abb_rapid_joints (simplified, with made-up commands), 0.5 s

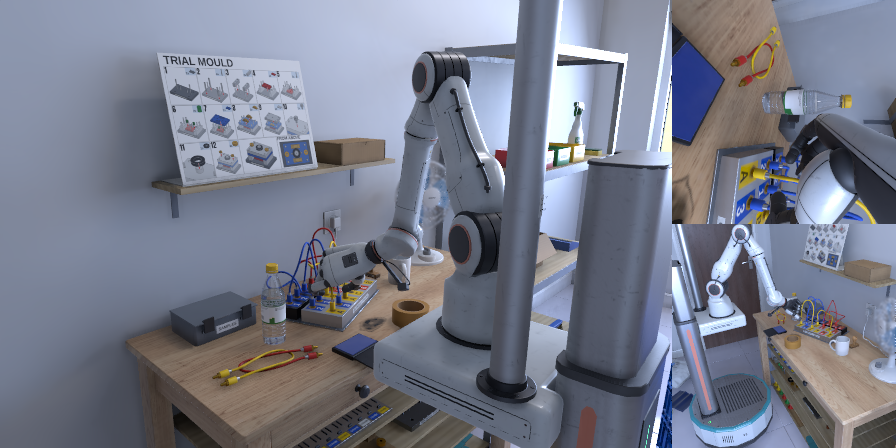R joints 29 27 137 -43 -54 -29, 578 -134 98, 63 -34 -70, 48 88 -1, 30, tips 23 31 157, 23 102 158, 9 62 105, -14 57 94, -30 55 85. Torso joints 554. Base. Camera -328 838 641, 65 -71 -25, -74 -68 0
MoveAbsJ [29.1,27.4,136.5,-43.0,-53.7,-29.4], v10, fine, tool0;
g_MoveTo 29.9;
Set_thumb [23.0,30.9,156.5];
Set_index [23.0,102.1,157.9];
Set_middle [9.3,62.0,105.4];
Set_ring [-14.2,56.7,94.3];
Set_little [-30.3,55.1,84.5];
Set_torso [554.2];
Set_base [0.0,0.0,0.0];

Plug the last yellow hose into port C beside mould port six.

MoveAbsJ [29.2,9.8,141.0,-64.7,-44.9,-6.3], v200, fine, tool0;
g_MoveTo 30.2;
Set_thumb [22.9,30.4,156.7];
Set_index [22.9,102.0,157.9];
Set_middle [9.3,62.0,105.5];
Set_ring [-14.3,56.8,93.9];
Set_little [-29.9,55.1,84.5];
